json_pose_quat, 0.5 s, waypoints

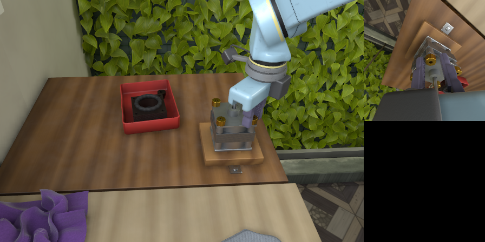R 444 -237 106, 1 0 -100, 72 69 1, 26. Camera 618 214 463, -5 -77 -63, -100 6 1
{"arm": {"position": [0.444, -0.237, 0.106], "rotation": [0.002, 0.392, 0.920, 0.002], "gripper": 0.026}}

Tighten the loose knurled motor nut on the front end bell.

{"arm": {"position": [0.456, -0.240, 0.106], "rotation": [0.001, -0.180, 0.984, 0.002]}}
